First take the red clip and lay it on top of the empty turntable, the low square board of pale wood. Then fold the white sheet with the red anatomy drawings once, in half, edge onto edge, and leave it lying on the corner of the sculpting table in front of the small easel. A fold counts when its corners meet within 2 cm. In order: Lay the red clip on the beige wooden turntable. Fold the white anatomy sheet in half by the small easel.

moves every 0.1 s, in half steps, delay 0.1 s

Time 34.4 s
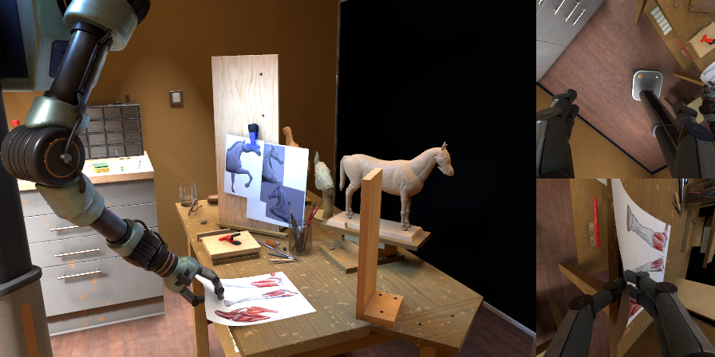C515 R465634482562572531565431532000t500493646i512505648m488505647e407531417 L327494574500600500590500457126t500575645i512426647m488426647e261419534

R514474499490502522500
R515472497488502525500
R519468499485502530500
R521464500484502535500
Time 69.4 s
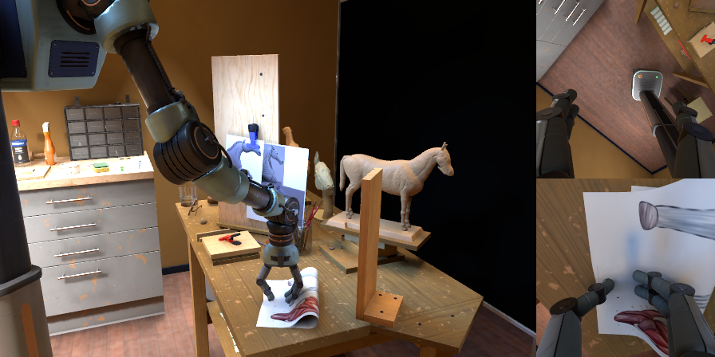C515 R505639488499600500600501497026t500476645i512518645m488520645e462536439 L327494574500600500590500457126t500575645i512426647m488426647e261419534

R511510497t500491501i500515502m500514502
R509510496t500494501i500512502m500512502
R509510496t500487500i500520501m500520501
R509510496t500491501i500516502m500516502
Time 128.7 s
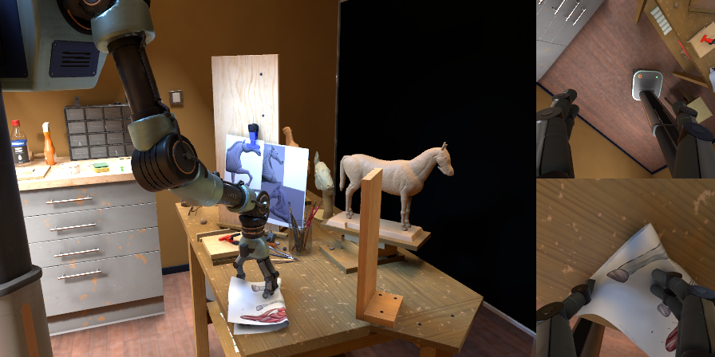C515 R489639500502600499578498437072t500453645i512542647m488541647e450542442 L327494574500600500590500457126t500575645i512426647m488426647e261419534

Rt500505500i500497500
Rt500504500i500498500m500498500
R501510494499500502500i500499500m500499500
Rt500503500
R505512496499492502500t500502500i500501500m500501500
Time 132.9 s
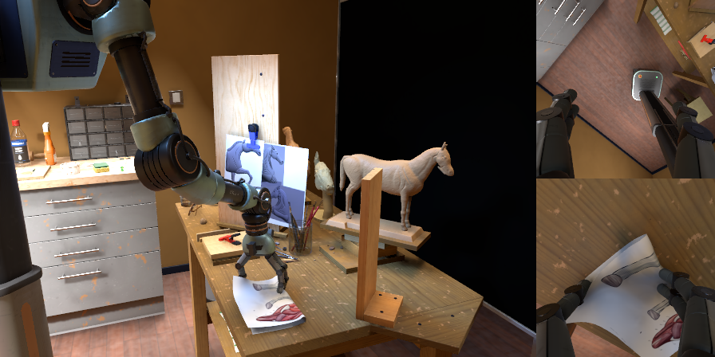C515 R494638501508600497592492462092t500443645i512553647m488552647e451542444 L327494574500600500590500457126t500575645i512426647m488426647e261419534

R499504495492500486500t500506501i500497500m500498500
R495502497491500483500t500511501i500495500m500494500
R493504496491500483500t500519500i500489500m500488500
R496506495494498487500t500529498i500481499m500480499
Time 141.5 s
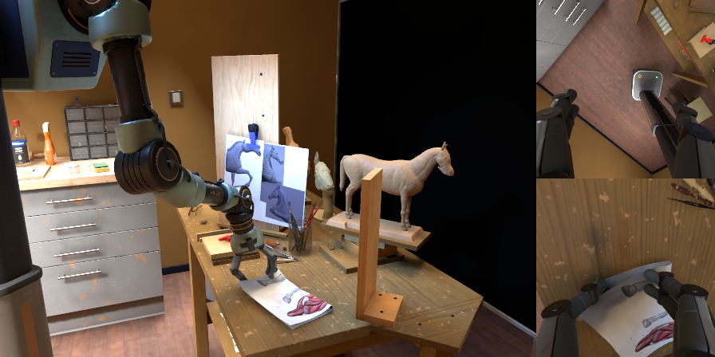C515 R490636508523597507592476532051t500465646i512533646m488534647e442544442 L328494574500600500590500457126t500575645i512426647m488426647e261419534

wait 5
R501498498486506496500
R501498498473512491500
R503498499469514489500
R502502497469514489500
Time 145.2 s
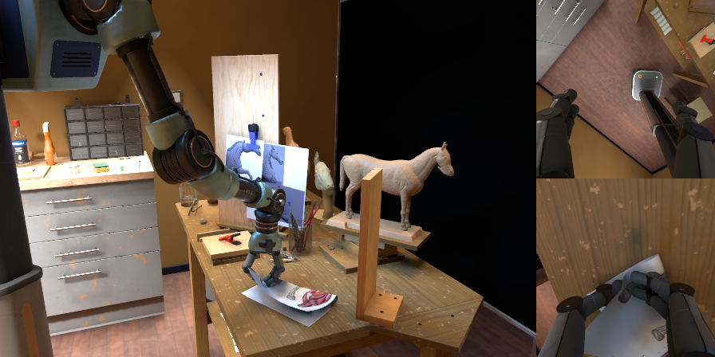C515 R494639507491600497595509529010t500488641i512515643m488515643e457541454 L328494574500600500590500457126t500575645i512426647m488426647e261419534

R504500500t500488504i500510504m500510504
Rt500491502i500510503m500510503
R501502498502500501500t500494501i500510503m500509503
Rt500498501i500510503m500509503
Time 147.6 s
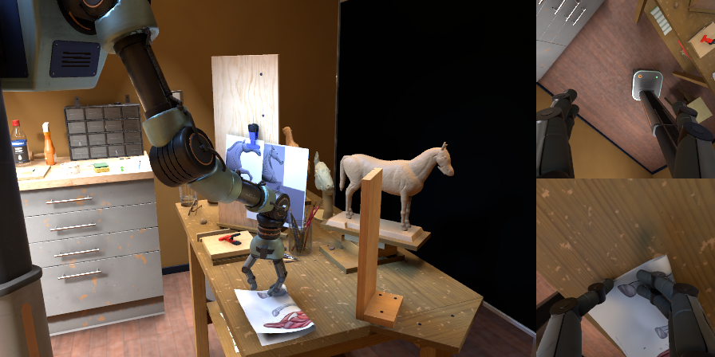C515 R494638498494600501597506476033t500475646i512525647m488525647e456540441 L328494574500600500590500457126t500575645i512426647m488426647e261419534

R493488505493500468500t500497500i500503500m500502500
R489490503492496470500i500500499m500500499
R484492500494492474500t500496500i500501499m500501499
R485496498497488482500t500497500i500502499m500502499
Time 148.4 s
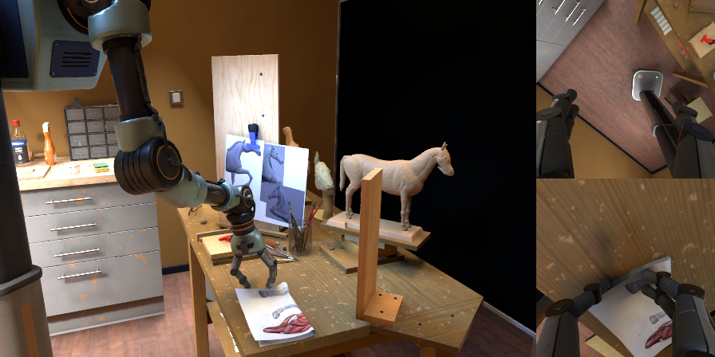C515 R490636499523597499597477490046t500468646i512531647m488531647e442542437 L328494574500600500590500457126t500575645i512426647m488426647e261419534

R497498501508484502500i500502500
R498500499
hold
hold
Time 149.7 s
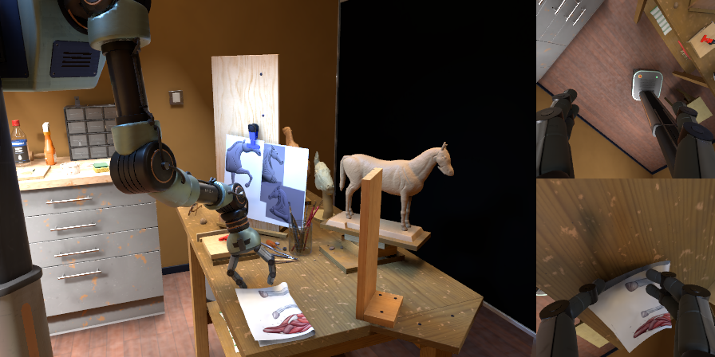C515 R490635499531593480595468502057t500463646i512536646m488536646e438545448 L327494574500600500590500457126t500575645i512426647m488426647e261419534

R497496505467502485500
R497496505470502485500
R495498504470504485500
R495498504469504486500
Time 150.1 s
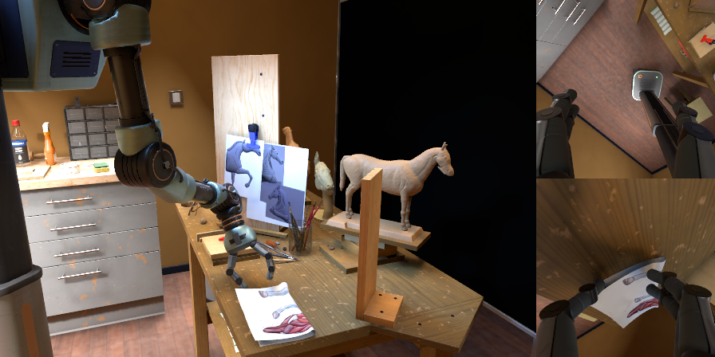C515 R489634500540581458591459508057t500462646i512537646m488537646e435546464 L327494574500600500590500457126t500575645i512426647m488426647e261419534

R497498505470502487500
R498500503476502489500
R499500502482502492500
R497498501
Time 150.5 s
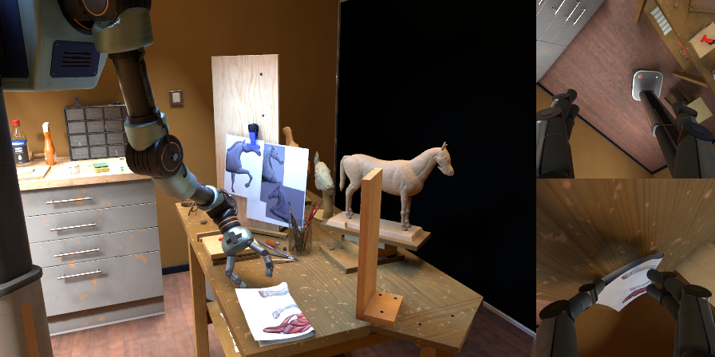C515 R489634501545569443588454515057t500462646i512537646m488537646e437544478 L327494574500600500590500457126t500575645i512426647m488426647e261420534

hold
hold
hold
R493500496
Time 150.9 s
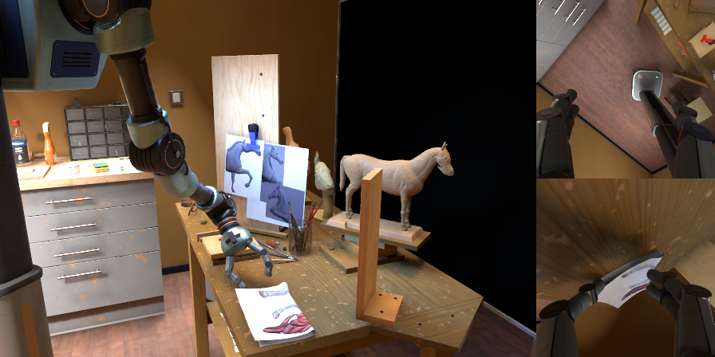C515 R488634501545568443588454515057t500462646i512537646m488537646e437543479 L327494574500600500590500457126t500575645i512426647m488426647e260420534

R482500494
R473502494
R472502493
R476502489
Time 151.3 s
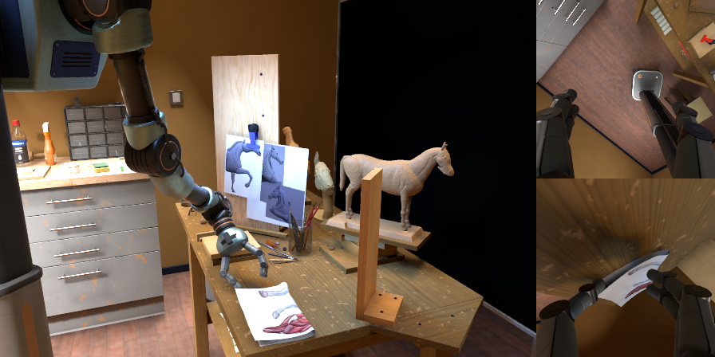C515 R484634500545568443588454515057t500462646i512537646m488537646e433544477 L328494574500600500590500457126t500575645i512426647m488426647e261419534

R485500487
R494500487
R503500490
R513500494
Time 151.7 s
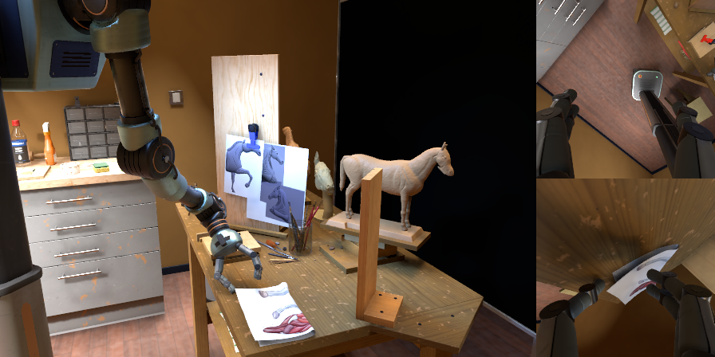C515 R482634498545568443588454515057t500462646i512537646m488537646e432545474 L327494574500600500590500457126t500575645i512426647m488426647e261420534

R516498496
R517498498
R518498501
R518498501
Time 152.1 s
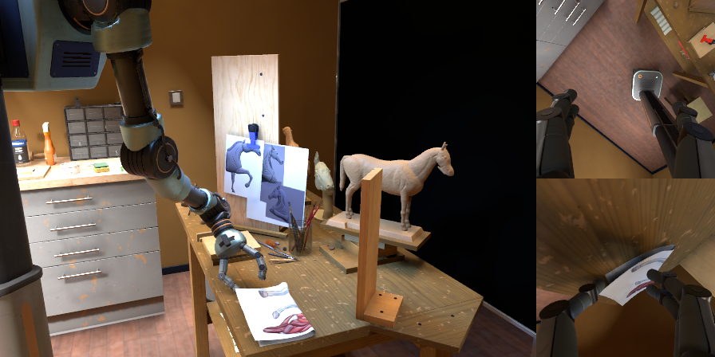C515 R485634498545568443588454515057t500462646i512537646m488537646e434544475 L327494574500600500590500457126t500575645i512426647m488426647e261419534

R519498499
R519500499
R518500501
R512498500
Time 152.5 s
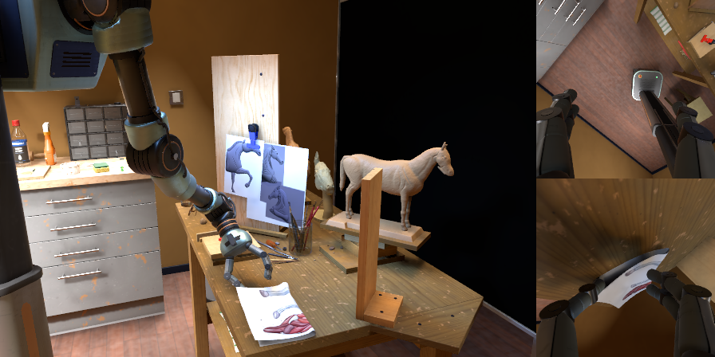C515 R489634499545568443588454515057t500462646i512537646m488537646e437544476 L327494574500600500590500457126t500575645i512426647m488426647e261420534

hold
hold
hold
R503498499
R507498500
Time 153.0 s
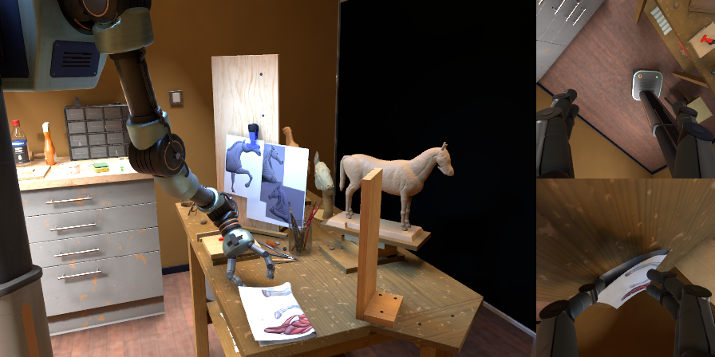C515 R490634499545568443588454515057t500462646i512537646m488537646e437544476 L327494574500600500590500457126t500575645i512426647m488426647e260420534

R512498500
R513498498
R513500498
R510502499
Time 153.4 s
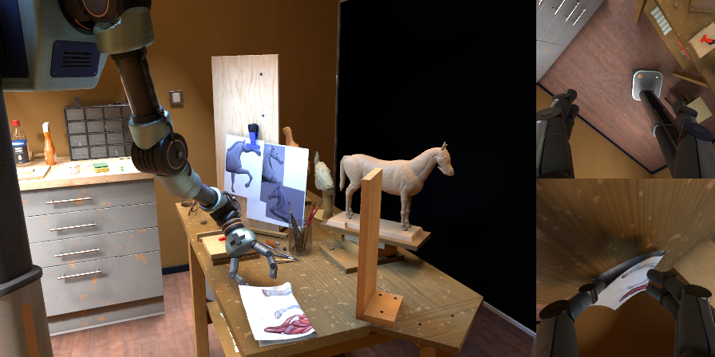C515 R492634499545568443588454515057t500462646i512537646m488537646e439543477 L328494574500600500590500457126t500575645i512426647m488426647e261420534

R507504500
R503508499
hold
R501506498501500498500
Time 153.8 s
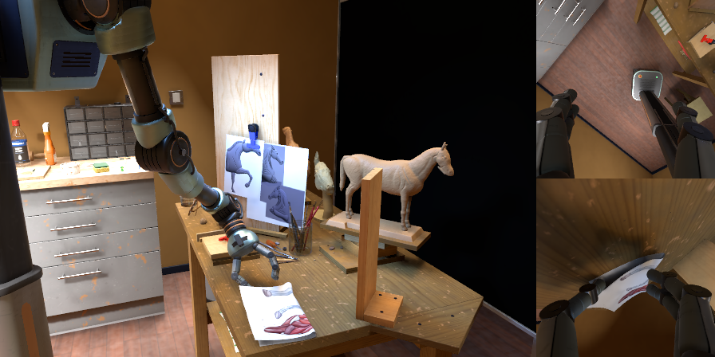C515 R493635499545568442588455515055t500464645i512537646m488537646e440543479 L327494574500600500590500457126t500575645i512426647m488426647e261419534

Rt500497500
hold
Rt500496501
Rt500495501
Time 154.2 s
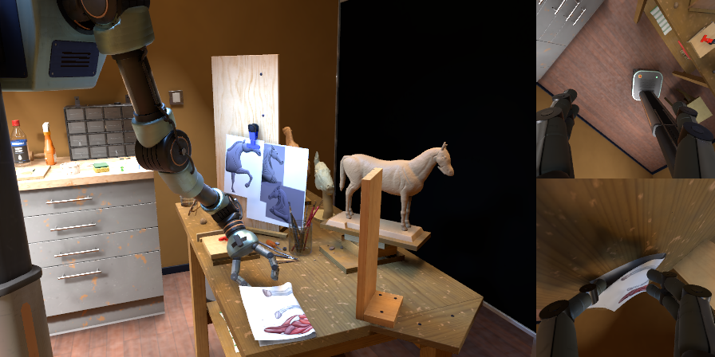C515 R493635499545568442588454515055t500464645i512537646m488537646e440543480 L327494574500600500590500457126t500575645i512426647m488426647e261419534

R502504497503500499500t500498501
R502506497506500501500t500503500i500497500m500497500
R500506496512498503500t500507499i500494499m500494499
R501506491520496505500t500512498i500489499m500489499
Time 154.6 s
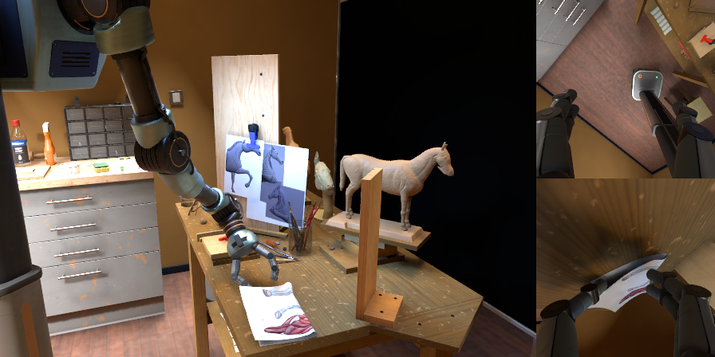C515 R493636499544571445588455514049t500468644i512535646m488534646e439544476 L327494574500600500590500457126t500575645i512426647m488426647e261419534

R500504488526496508500t500512498i500489499m500489499
R501502487532496509500t500496502i500500501m500500501
R500500488533496510500
R500500488531496511500
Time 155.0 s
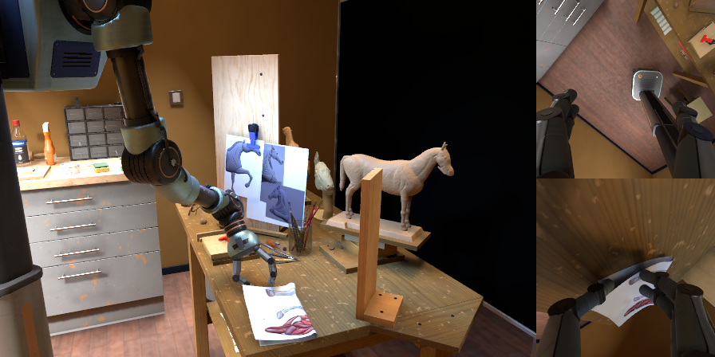C515 R493636498541583462591459508037t500474644i512529646m488529646e437546460 L328494574500600500590500457126t500575645i512426647m488426647e261420534

R501502491530496513500t500492501
R501504491530496513500t500491501
R502504492531496511500t500490502
R502506492529496510500t500490502
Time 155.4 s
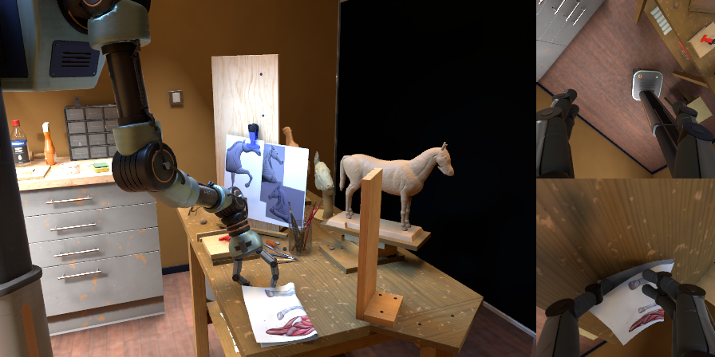C515 R493636497535592483594465502042t500471644i512531647m488531647e439545446 L327494574500600500590500457126t500575645i512426647m488426647e261419534

R501506491526496511500t500490502
R500506493521496508500t500490502
R500506493515498506500
Rt500490502
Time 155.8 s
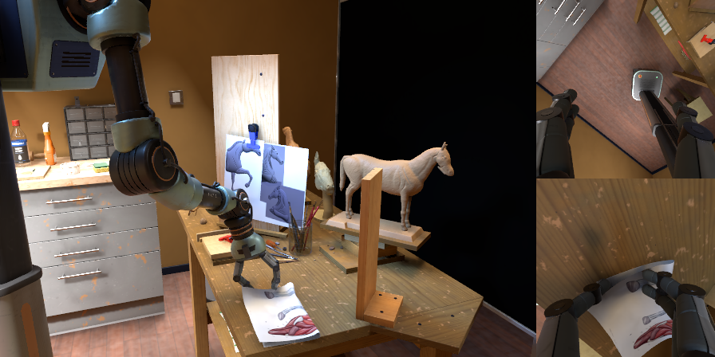C515 R493637496530595499595470500044t500469645i512531647m488531647e442542437 L327494573500600500590500457126t500575645i512426647m488426647e261419534

R499506497502500501500t500490501
hold
hold
hold
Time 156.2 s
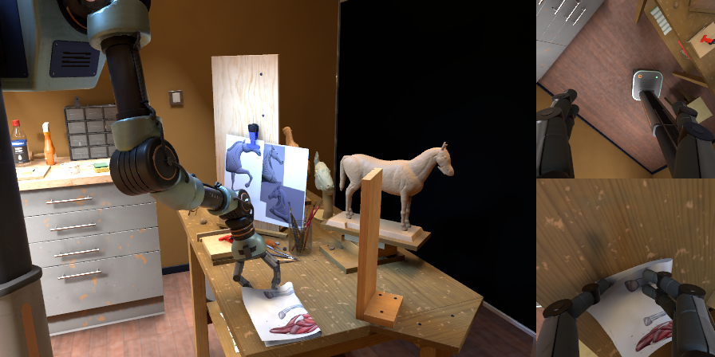C515 R493636496529596500596471500046t500467645i512531647m488531647e442542436 L327494574500600500590500457126t500575645i512426647m488426647e261419534

R500512496500500512500
R503516495501500526500
R506516494503502532500
R505516496502502529500t500491502
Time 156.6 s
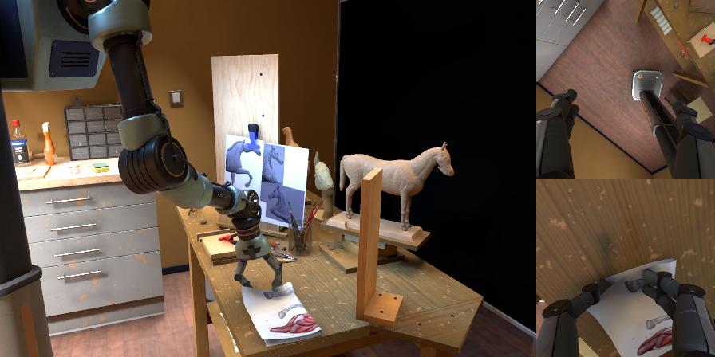C515 R494638496515599501599485499046t500468645i512531647m488531647e449541437 L327494574500600500590500457126t500575645i512426647m488426647e261419534

R502516497501500522500
R500516496502500517500t500489502i500503500m500503500
R499514495501500510500
R500512496500498504500t500487501i500505500m500505500
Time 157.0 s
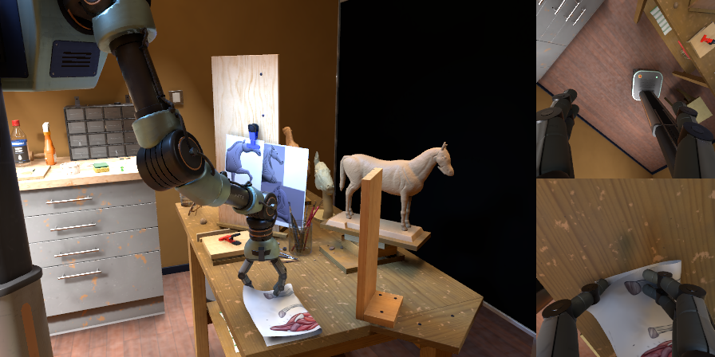C515 R495639496502600503600498500049t500466645i512532647m488532647e454540439 L327494574500600500590500457126t500575645i512426647m488426647e261419534

R500512496t500486501i500505500m500505500
R502512497498498499500t500486501i500506500m500507500
R502512497t500484500i500507500m500510500
R502512497500498500500t500484500i500507500m500510500
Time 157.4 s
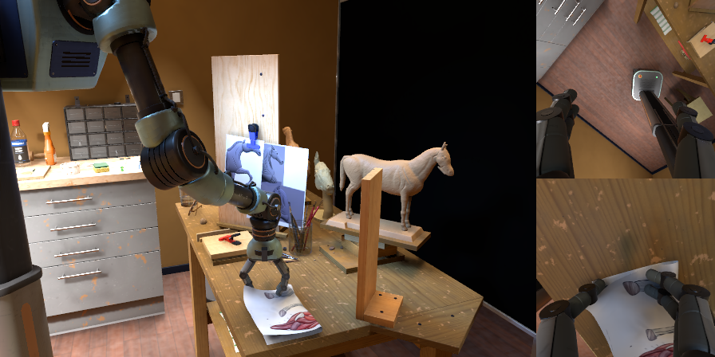C515 R496639496501600502600499502058t500461645i512537646m488536646e455540440 L327494574500600500590500457126t500575645i512426647m488426647e261419534

R502512497500498500500t500482500i500509500m500511500
R502512497t500483500i500510500m500512501
R502512497498498499500t500482499i500511499m500514500
R500512496t500483499m500513500
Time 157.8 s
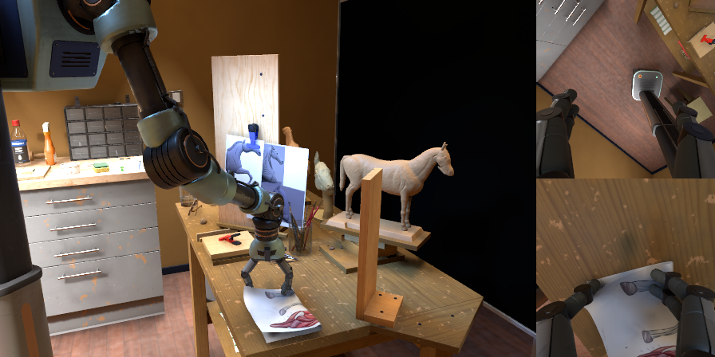C515 R497639497501600503600499503071t500454645i512543646m488542646e456539441 L327494574500600500590500457126t500575645i512426647m488426647e261419534

Ri500508500m500512500
Rt500496501i500498501m500499501
R499510495t500512501i500491501m500491501
Rt500522500i500485500m500485500
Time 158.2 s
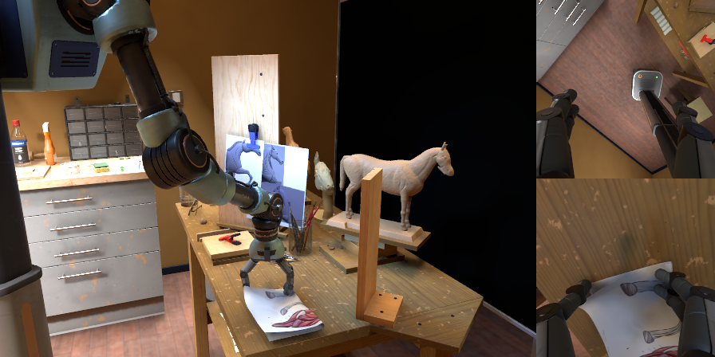C515 R497639497502600502600498504083t500445645i512546646m488545646e456540441 L327494574500600500590500457126t500575645i512426647m488426647e261419534

Rt500529497i500480498m500480498
Rt500523498i500486498m500484498
Ri500490499m500488499
Rt500509500i500494500m500491500
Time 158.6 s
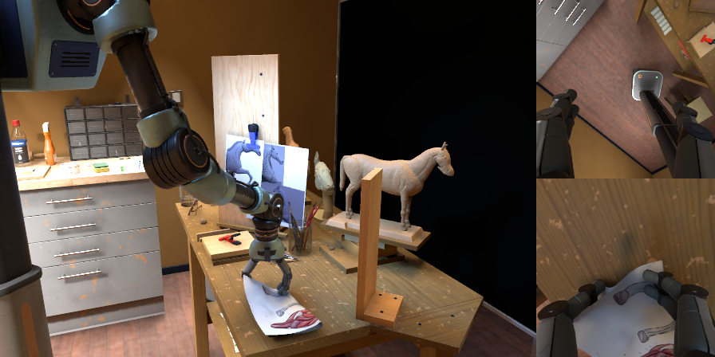C515 R497639497501600502600499504047t500466644i512529645m488531645e456540441 L327494574500600500590500457126t500575645i512426647m488426647e261419534

Rt500505500i500496501m500493500
Ri500498501m500495501
Rt500502501
Ri500500501m500497501
Rt500501500
Rt500501500m500498500
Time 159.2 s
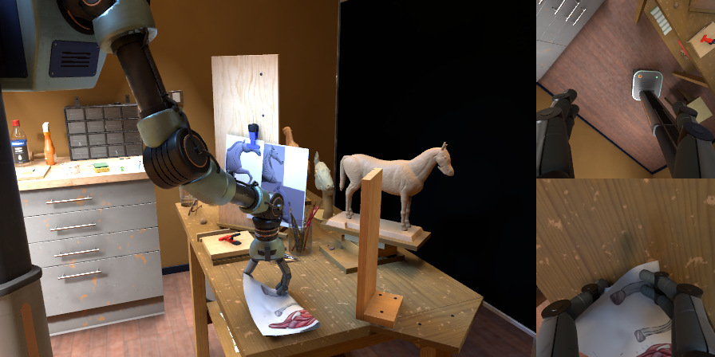C515 R497639497502600502600498504044t500466645i512526646m488528646e456540441 L327494574500600500590500457126t500575645i512426647m488426647e261419534

hold
Ri500501500
Rt500501500
hold
R499506495i500502500m500499500
R498498496t500501501i500503501m500501501
R498488499i500504501m500503501
R497478505t500502500i500504500m500502500
R499460506i500503500
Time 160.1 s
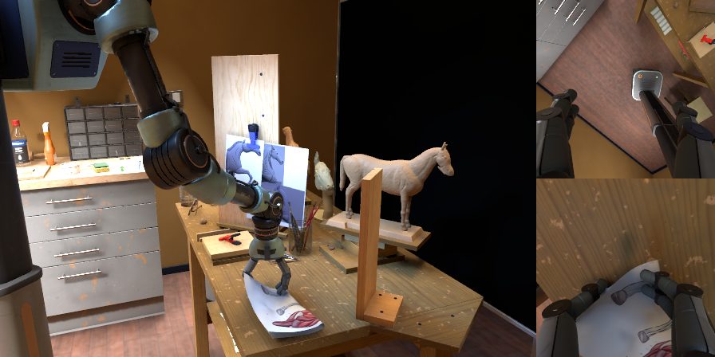C515 R497637497502600502600498504046t500466646i512529647m488531647e456539439 L328494574500600500590500457126t500575645i512426647m488426647e261419534

R498446499500498500500t500498500i500505500m500504500
R499448474499490502500t500496500i500505500m500505500
R501462445499482502500t500497500i500503500m500503500
R505474424499476502500t500493500i500507500m500507500
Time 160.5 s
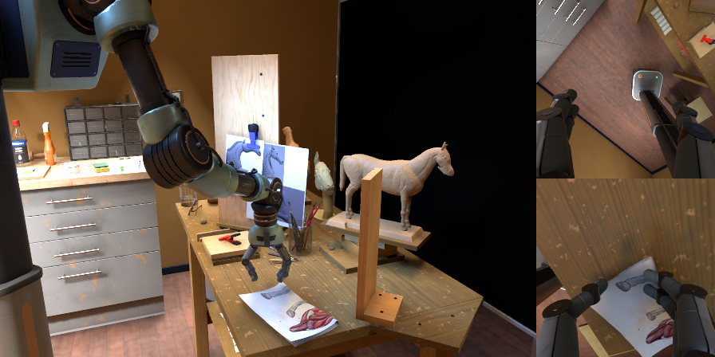C515 R497627494501600502600499508052t500465645i512534646m488534647e460535430 L327494574500600500590500457126t500575645i512426647m488426647e261419534

R506478413497472501500t500497500i500503500m500503500
R506482422497476501500t500493500i500508500m500507500
R503486442497482501500
R502490469499490502500
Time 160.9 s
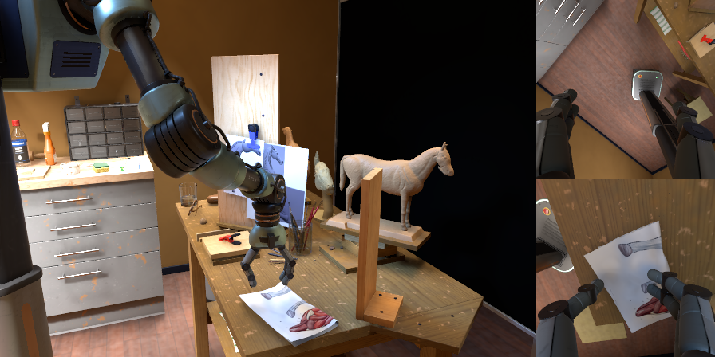C515 R498623478501600500597499526064t500459645i512540647m488540647e465525417 L328494573500600500590500457126t500575645i512426647m488426647e261419534

Rt500498500i500502500
hold
Rm500501500
hold
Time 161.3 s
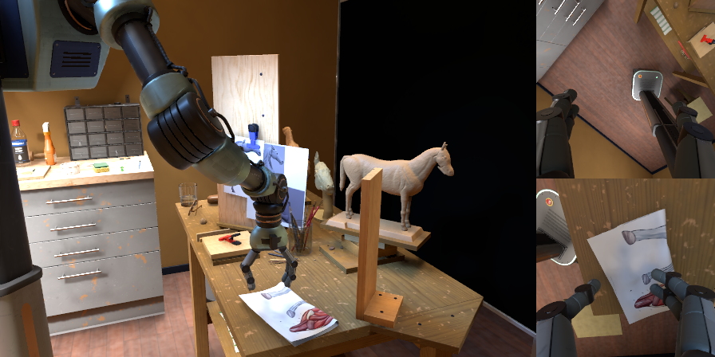C515 R498622476500600500596500529069t500456645i512543647m488542647e466523416 L328494574500600500590500457126t500575645i512426647m488426647e261419534

R499500497t500492500i500508500m500509500
Rt500472498i500526498m500527498
Rt500455490i500546490m500546490
Rt500454482i500547484m500547484
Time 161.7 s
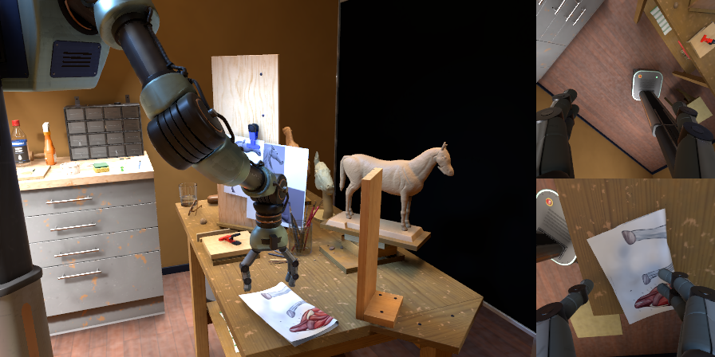C515 R498623476500600500596500529121t500430644i512568645m488568645e466523416 L328494574500600500590500457126t500575645i512426647m488426647e261419534

Rt500468482m500531485
Ri500517489m500517489
hold
Rt500495495m500504497
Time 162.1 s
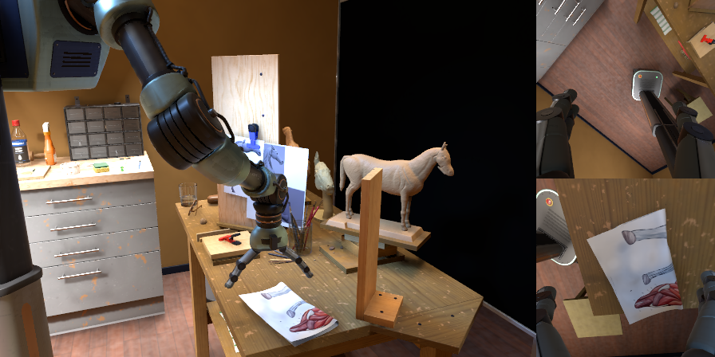C515 R498623476500600500596500529126t500399628i512601630m488601630e466523416 L328494574500600500590500457126t500575645i512426647m488426647e261419534

Rt500501500i500499501m500498501
R504506498500494500500m500498501
R509516496500486500500i500498501m500498501
R515526495500480500500t500505504i500496502m500495502
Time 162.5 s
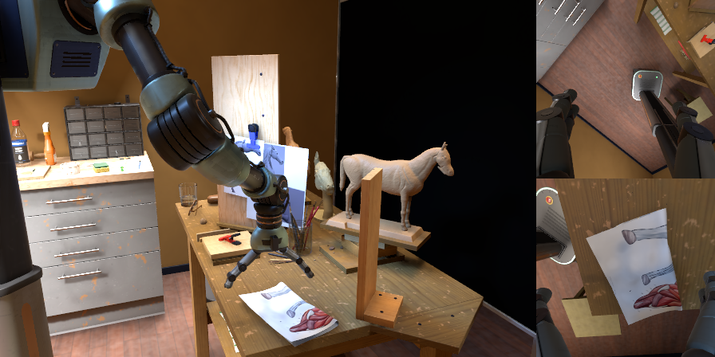C515 R499624475500600500594500533126t500400627i512600631m488600631e466524417 L328494574500600500590500457126t500575645i512426647m488426647e261419534

R519532495500474500500t500505504i500496502m500495503
R522534494500472500500t500505504i500495503m500494503
R522534494501472498500t500504503i500494503m500495503
R517530494501476498500t500503503i500495503m500495503
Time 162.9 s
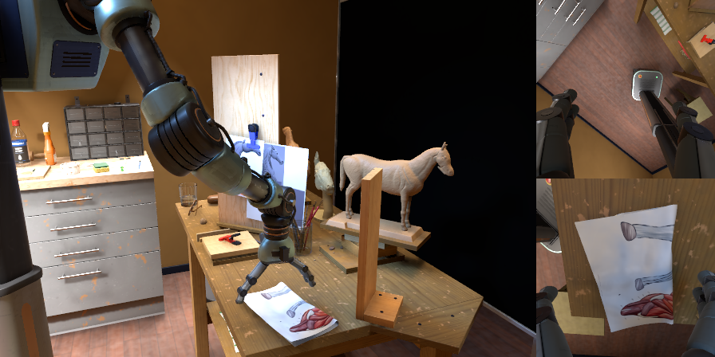C515 R503632474500600500586500551126t500406632i512594634m488593634e465528422 L328494574500600500590500457126t500575645i512426647m488426647e261419534

R513522494500480500500t500503503i500495503m500495503
R506510497t500503503i500496503
Rt500501501i500498501m500499501
Rt500507504i500494503m500495503
